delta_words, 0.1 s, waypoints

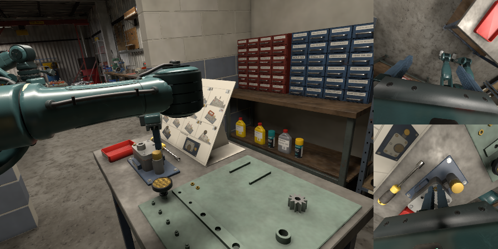R -128 295 672, 0 100 0, 9 0 -100, 9. L -586 163 815, 0 100 0, 82 0 -58, 110. Base. Camera 376, -3 33 94, 99 10 0

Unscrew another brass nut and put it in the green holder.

R down 1 ccw 31 close 8 L right 0 B500500500
